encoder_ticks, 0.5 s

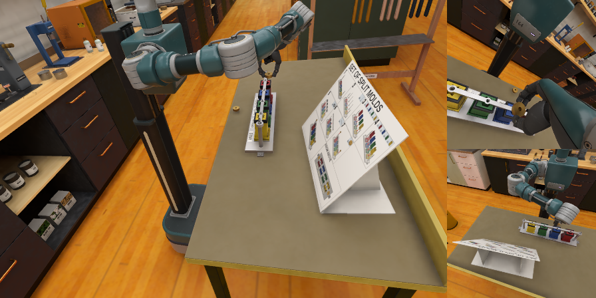R joints 97 10 -90 74 133 -102 -101, 448 76 1055, 0 0 -100, -99 16 0, 25, tips 15 27 124, 23 67 125, 7 68 124, -10 43 56, -22 41 51. Torso joints 690. Base. Camera 561 -889 1481, -27 73 -62, 96 23 -14
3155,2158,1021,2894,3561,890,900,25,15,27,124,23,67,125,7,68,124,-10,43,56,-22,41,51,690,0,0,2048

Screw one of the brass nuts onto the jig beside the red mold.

3155,2165,1021,2897,3561,889,897,11,16,39,121,22,60,124,6,62,122,-10,42,56,-21,41,51,690,-23,127,2049
